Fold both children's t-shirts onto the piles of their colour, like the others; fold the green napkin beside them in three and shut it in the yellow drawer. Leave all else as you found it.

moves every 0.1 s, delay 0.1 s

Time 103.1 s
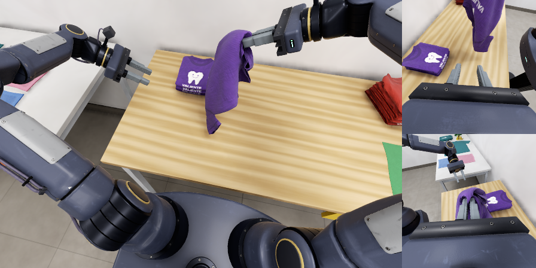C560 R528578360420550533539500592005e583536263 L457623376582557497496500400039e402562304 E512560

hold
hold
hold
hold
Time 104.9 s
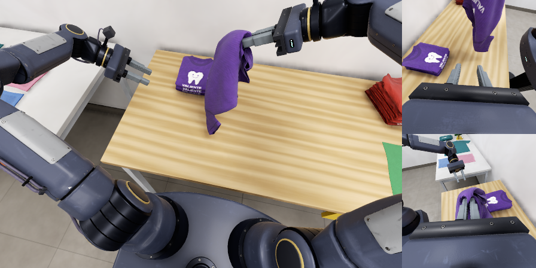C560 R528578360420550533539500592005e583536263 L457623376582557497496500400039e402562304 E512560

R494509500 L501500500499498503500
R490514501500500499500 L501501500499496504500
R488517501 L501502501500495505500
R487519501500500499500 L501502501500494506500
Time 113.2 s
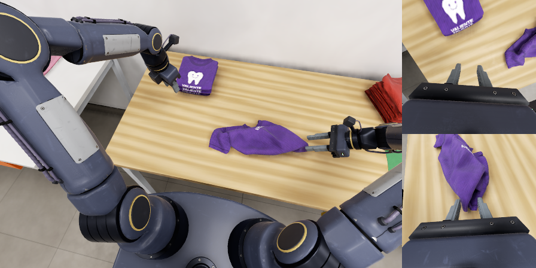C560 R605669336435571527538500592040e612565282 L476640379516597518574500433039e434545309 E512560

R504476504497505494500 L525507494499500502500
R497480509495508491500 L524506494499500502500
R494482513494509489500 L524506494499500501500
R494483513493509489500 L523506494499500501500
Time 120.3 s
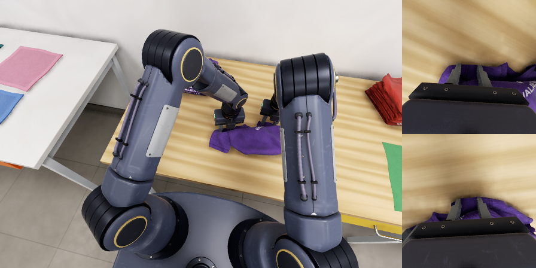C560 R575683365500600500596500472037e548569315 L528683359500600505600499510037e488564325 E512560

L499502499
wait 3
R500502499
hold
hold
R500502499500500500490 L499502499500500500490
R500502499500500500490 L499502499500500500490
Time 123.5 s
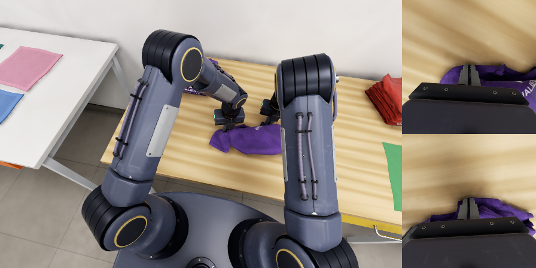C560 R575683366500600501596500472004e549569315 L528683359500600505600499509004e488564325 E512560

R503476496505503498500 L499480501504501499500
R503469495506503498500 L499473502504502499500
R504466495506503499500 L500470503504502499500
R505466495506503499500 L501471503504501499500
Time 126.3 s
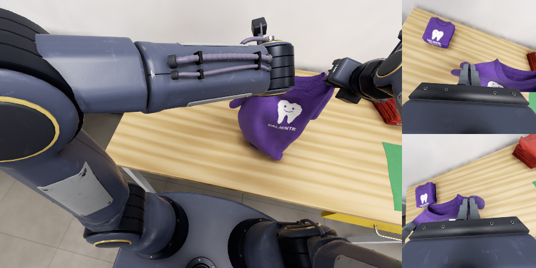C560 R585591339516571568590518460004e542531229 L537595348515571569599486494004e461529274 E512560

R499470483502500499500e467508492 L499471483502500499500
R499470482e467510495 L499471482502500500500
R498470482502500500500e468510499 L499471482502500500500
R499472483e471509501 L499472483502500500500
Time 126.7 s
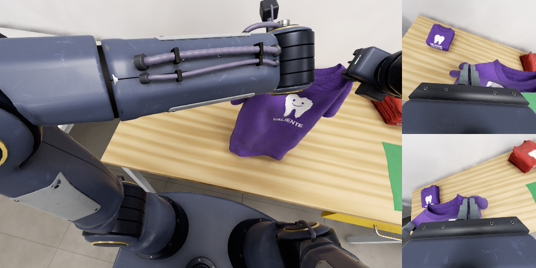C560 R585578332516569570590518461004e529535226 L537582341515569571599485493004e455529271 E512560

R499474484502500500500e480507499 L499474485
R499478486 L499477486501500500500
R499483490 L499483489501500499500
R500488493 L500488492
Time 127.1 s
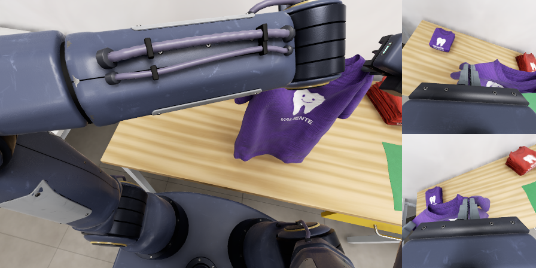C560 R585567325516568572590519462004e523537226 L537571334516567572599485493004e452529270 E512560

R500493496501500499500 L500494496
hold
hold
hold
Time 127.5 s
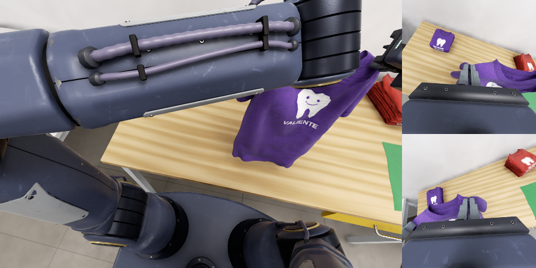C560 R585565324517567573591519462004e522538225 L537570333516567572599484493004e452529270 E512560

hold
hold
hold
hold
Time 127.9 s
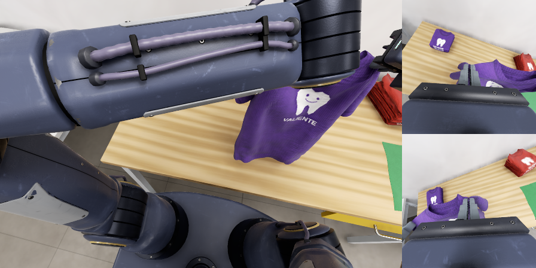C560 R585565324517567573591519462004e522538225 L537570333516567572598484493004e452529270 E512560

hold
hold
hold
hold
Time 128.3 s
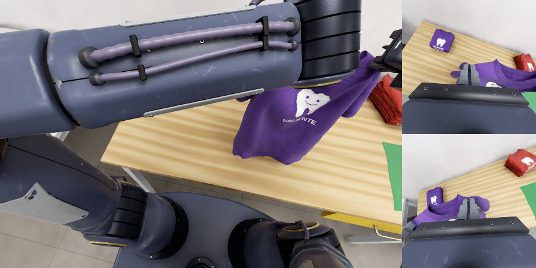C560 R585565324517567573591519462004e522537225 L537570333516567572598484493004e452529270 E512560

hold
hold
hold
hold
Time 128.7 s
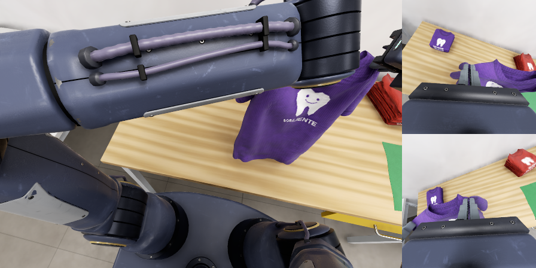C560 R585565324517567573591519462004e522537225 L537570333516567572598484493004e452529270 E512560

hold
hold
hold
hold
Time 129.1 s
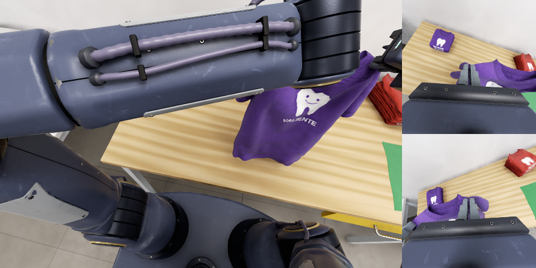C560 R585565324517567573591519462004e522538225 L537570333516567572598484493004e452529270 E512560

hold
hold
hold
hold
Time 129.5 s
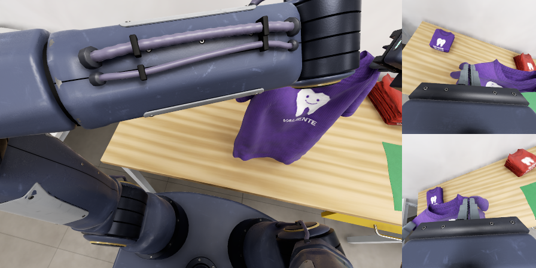C560 R585565324517567573591519462004e522538225 L537570333516567572598484493004e452529270 E512560

hold
hold
hold
hold
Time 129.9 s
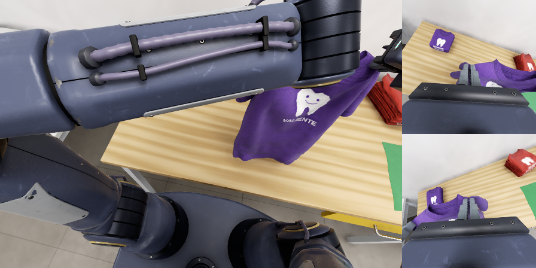C560 R585565324517567573591519462004e522538225 L537570333516567572598484493004e452529270 E512560

hold
hold
hold
hold
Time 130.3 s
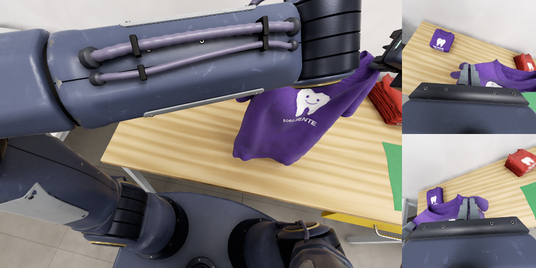C560 R585565324517567573591519462004e522538225 L537570333516567572598484493004e452529270 E512560

hold
hold
hold
hold
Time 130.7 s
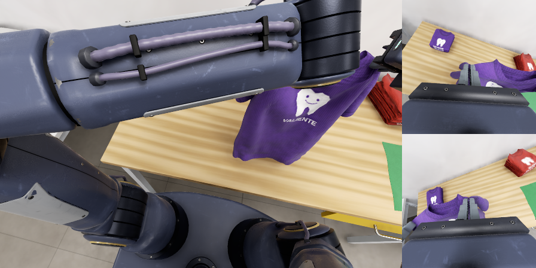C560 R585565324517567573591519462004e522538225 L537570333516567572598484493004e452529270 E512560

hold
hold
hold
hold
R499505496497500501500 L499504496498500501500
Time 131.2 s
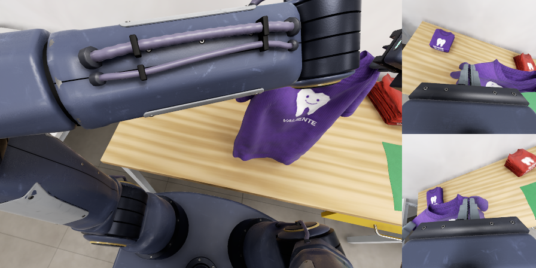C560 R585566324517567572591519462004e522538225 L537570333516567572599484493004e452529270 E512560

R498511492494500502500 L498510491495500501500
R497517488492500502500 L497516486492500502500
R496522485490500503500e502500498 L495520483489500502500
R496524486488500503500e505498500 L495523485488500503500
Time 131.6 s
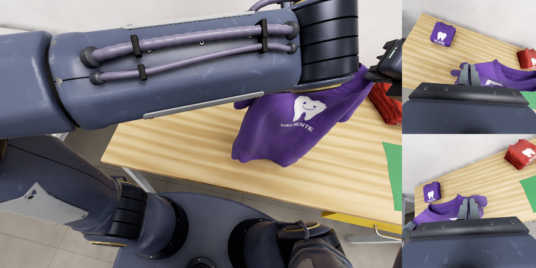C560 R584572320514575565590517460004e522538225 L536576328514575565599486494004e452529270 E512560

R497524490489500503500 L497523488489500503500
R499523498 L500522497
R501522506 L501521505499500500500
R502520512501500500500e502497509 L502520512502500499500
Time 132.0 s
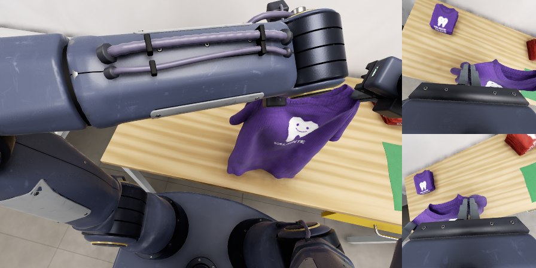C560 R583582319512581557590515458004e524536227 L535586327512581557599488496004e454529271 E512560

R503519515503500499500e503496511 L503520516503501499500
R503519517e507495510 L503520518
R504520517503501499500 L503520517502500499500
R504520517503500500500 L504519517503500499500
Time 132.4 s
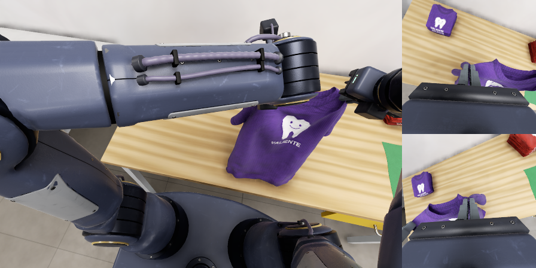C560 R585591326513579559590516459004e527534232 L537595334513579560599487495004e458529272 E512560

R503519516503500500500 L503520517503500500500
R503519516503500499500 L504519517503500500500
R503519516503500499500 L503520517503500499500
R503518516 L503520517
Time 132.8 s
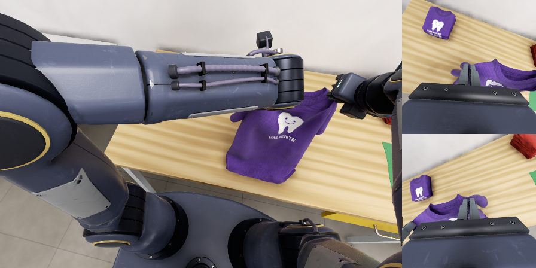C560 R586600333514577563590517460004e534532236 L538604342513576563599487494004e465530274 E512560

R503519517502500500500 L503519517502500499500
R503520518503500499500 L503520518502500499500
R504519517 L504519518503500499500
R503518517502500500500 L504519517
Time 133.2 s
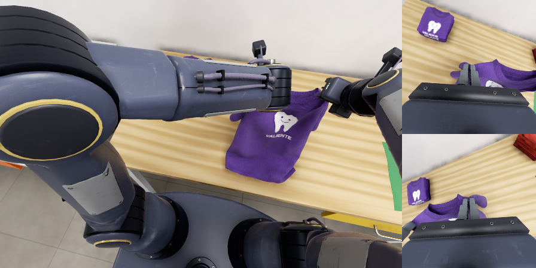C560 R588609342515575565590517460004e544529243 L540613351514574566599486494004e472531276 E512560

R503518517502500500500 L503519517
R503518518 L503518518501500500500
R503518518501500500500 L503518518502500500500
R504518518502500500500 L503518518
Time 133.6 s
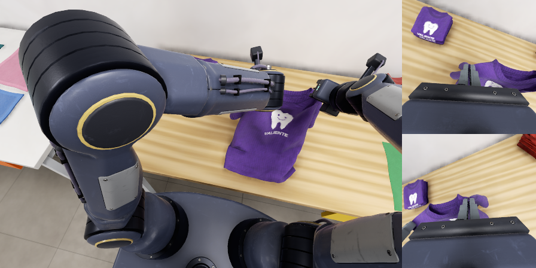C560 R590617349515574566590518460004e554529252 L542621358514573567599486494004e481534280 E512560

R504517517 L503518518
R503517517502500500500 L503518518501500499500
R502518517 L503519518502500499500
R503518518 L503518518
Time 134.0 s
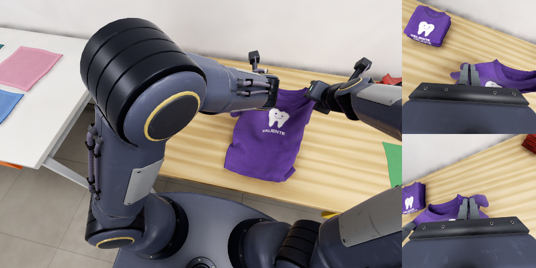C560 R592625357515572568590518461004e563531261 L544629366514572568599486494004e490538284 E512560

R503518518501500500500 L504518518501501500500
R503518518 L503518519
R503518517 L503518518501500499500
R502519518 L503518517e515514515
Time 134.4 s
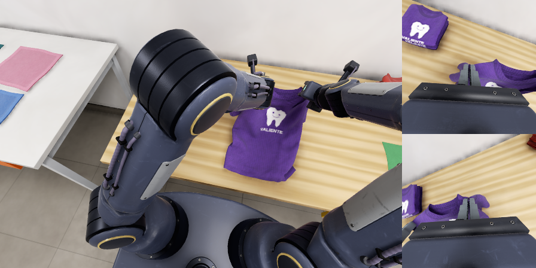C560 R594633365515572568590518461004e572535271 L545637374515571569599486493004e498544289 E512560

R502518518500500500500 L503518517500500500500e512515519
R502518518499500500500 L503518518499500500500e510515520
R503519518 L502519518499500500500e510516520
R503518517499500500500 L502518517499500500500e508516519
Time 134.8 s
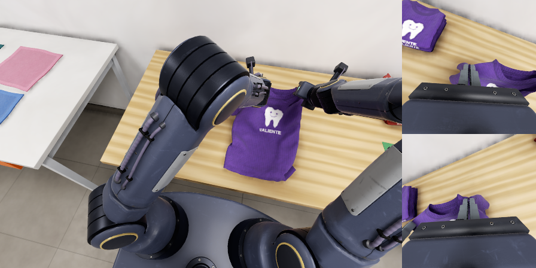C560 R595642373515572567590518460004e577541281 L547646382515572568599486494004e502550296 E512560

R503518517 L503519517e507518520
R502518518499500500500 L504518518499500500500e506518520
R503518518 L503518518499500500500
R503518518499500501500 L503518518499500500500
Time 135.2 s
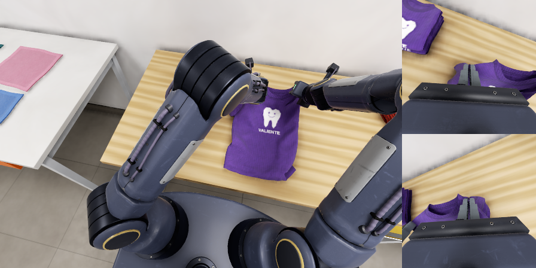C560 R597651382515574566590518460004e579548291 L549655391514573567599486494004e505558304 E512560

R503518518 L503519518499501500500
R503518518499500500500 L503518517498501500500
R503519518498500500500 L503519517498500500500
R502518517498500500500 L502518517498500500500
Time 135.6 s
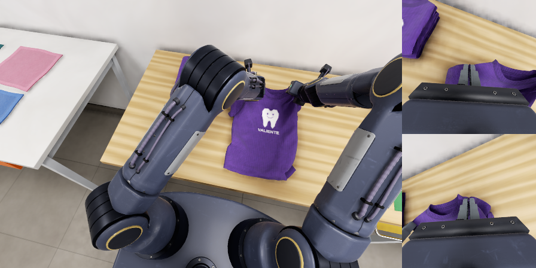C560 R599658389514575564590517460004e578555300 L551662397514575565599487494004e506566314 E512560

R503518517498500500500 L502518517498500500500
R503519517497500501500 L503518517497500500500
R503519517497500501500 L503519516497500501500
R503519518497500500500 L503519517497500501500
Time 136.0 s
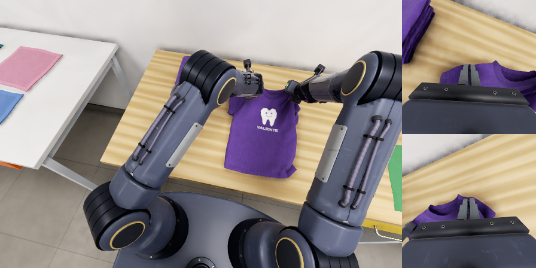C560 R600667396513578561590517459004e574564309 L552671405513578562599488495004e504576323 E512560

R503518517497500500500 L503518517497500500500
R502516515 L502517515498500500500
R502514513498500501500 L501515512498500500500
R502511509 L502510509
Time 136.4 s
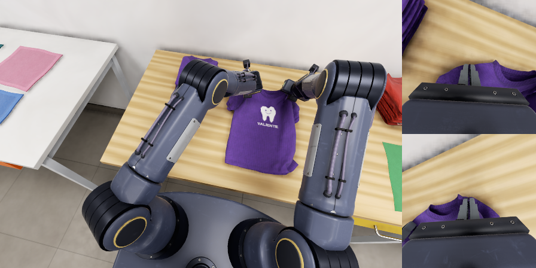C560 R602675403513580558590516459004e570574316 L554678412512580559599488495004e502586330 E512560

R501507506499500500500 L500506506499500500500
R501502502 L500503502
R500500500
hold
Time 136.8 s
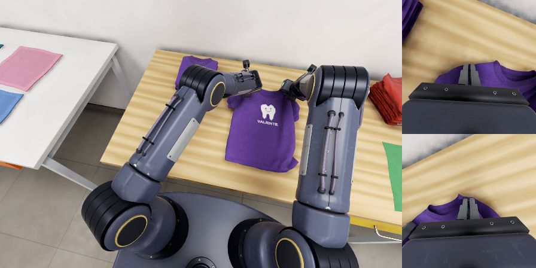C560 R602677405513581557590515459004e569577318 L554680413512581558599488496004e501590332 E512560

L499499499
hold
hold
R499499499500500500529 L499499499500500500529
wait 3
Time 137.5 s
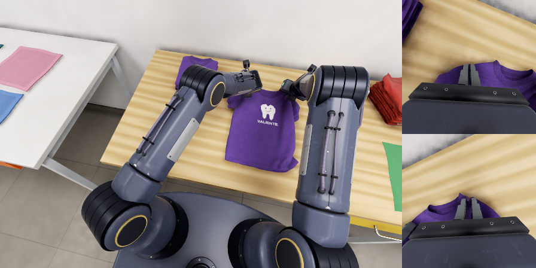C560 R602677405512581557590515459027e569577318 L554680413512581558599488496019e501590332 E512560

hold
hold
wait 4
R499497499500500500511 L499498499500500500511
R499491496 L499492496
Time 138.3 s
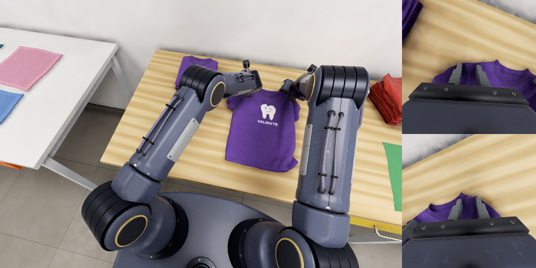C560 R602677405512581557590516458033e569577318 L554680413512581558599488496033e501590332 E512560

R498484492 L498484492
R495477485 L496476489
R491473479498499499500 L493474489499501501500
R487480472495497499500 L488481494498501502500
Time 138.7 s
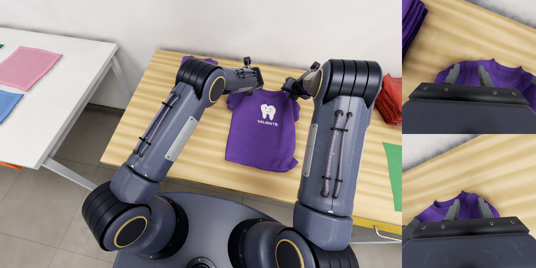C560 R601668400512582557590515459044e567568313 L553672410512581557599489495044e499581329 E512560

R484488467493496499500 L485489498497501502500
R483493464492495499500e485480487 L484495501497501502500
R482492463492495499500e484480486 L483495501497500503500
R481492462492495500500e484481485 L484495501496500503500
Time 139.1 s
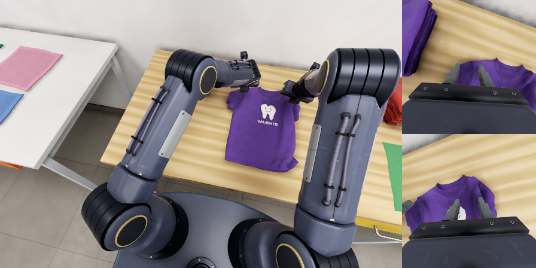C560 R594664385510587548593509464044e562558307 L546669410510584554600492494044e494577331 E512560

R481493462492495500500e485483485 L484495501496501502500
R481494463492495499500 L484495501497501502500
R482493462492495499500 L484495501497501503500
R482493462491495499500 L484494501497501503500
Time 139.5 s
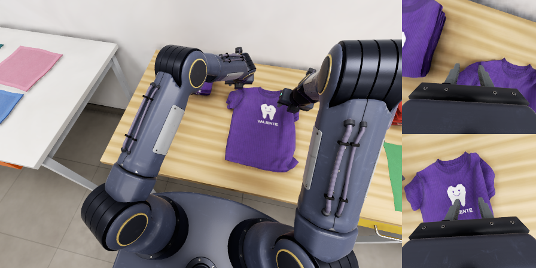C560 R585661368507592538596505471044e556550299 L539667411507587548600496493044e489576333 E512560

R482493462491495499500 L483494501497501503500
R481493462492495499500 L483495501497501503500
R480493465492495499500 L484495501497501502500
R475496471493496500500 L486496501497500501500
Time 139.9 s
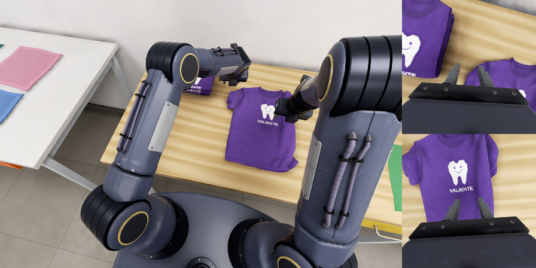C560 R578658354506596528597501477044e549544291 L533665412504589545600499492044e484575334 E512560

R469499478494497500500 L487498501497500501500
R464502482495497501500 L487498501497500501500
R462503485495497501500 L486498501
R462502486495498501500e472502494 L487498500498500500500
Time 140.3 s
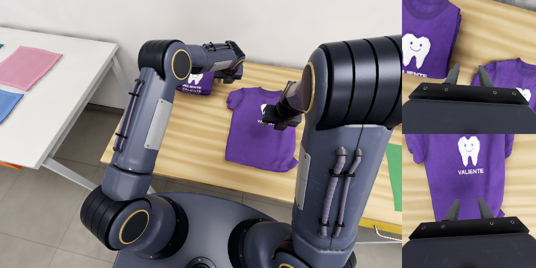C560 R564659346504598521598500481044e541542287 L528664413503591541600500492044e481574335 E512560

R462502485495498500500 L487499500497500500500
R461503486496498500500 L488498501
R462503486496497501500 L488498501498500500500
R462503486496497501500 L488499500498500500500
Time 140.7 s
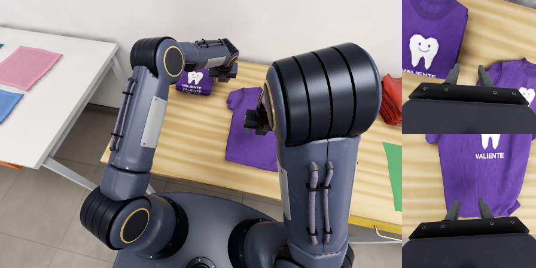C560 R547660341503599514599499485044e529543283 L523664413503592538600500492044e477574336 E512560

R462503485495498501500 L488499501498500500500
R461502485495498501500 L487498501497500500500e489503505
R462502486496497501500 L487498501e489503505
R462502486496497501500 L488498500498500501500e491503504
